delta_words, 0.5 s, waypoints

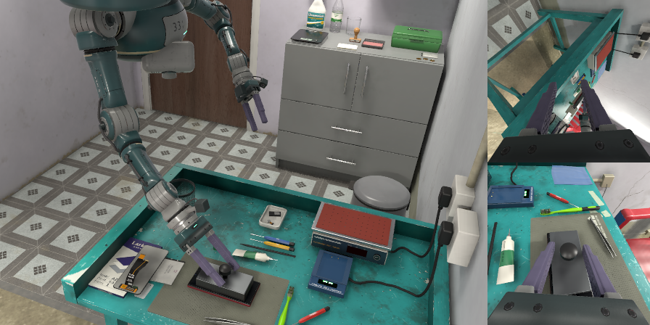R -11 748 739, 67 59 -44, -55 0 -84, 48. L 72 639 1286, 33 61 -72, 55 -74 -38, 42. Camera 1497, 2 52 85, 100 -4 0

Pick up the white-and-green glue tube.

R left 7 up 34 away 10 ccw 1 L right 0
